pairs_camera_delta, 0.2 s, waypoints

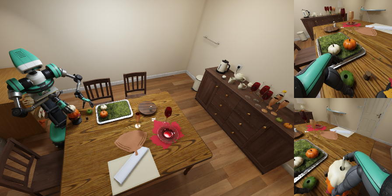R -878 116 1528, 36 45 82, 61 55 -57, 96, tips 15 -14 122, 21 106 124, 4 108 124, -13 109 120, -28 106 101. L -773 122 1743, 6 98 19, -98 9 -15, 96, tips 15 11 123, 21 -100 126, 4 -105 125, -12 -105 121, -28 -103 103. Base. Camera 1414, 5 -73 -68

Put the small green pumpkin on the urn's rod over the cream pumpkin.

R: position x=-15 y=-5 z=-22 thumb thumb_x=-2 thumb_y=-9 thumb_z=-5 index index_x=+0 index_y=+7 index_z=-5 middle middle_x=+0 middle_y=+9 middle_z=-6 ring ring_x=+0 ring_y=+9 ring_z=-5 little little_x=+1 little_y=+6 little_z=-4 | L: position x=+0 y=+0 z=+0 grip=-4 thumb thumb_x=+0 thumb_y=-3 thumb_z=+1 index index_x=+0 index_y=-1 index_z=-1 middle middle_x=+0 middle_y=+4 middle_z=+0 ring ring_x=+0 ring_y=+4 ring_z=+0 little little_x=+0 little_y=+2 little_z=+1 | base forward=+0 left=+0 turn_left=+0.0
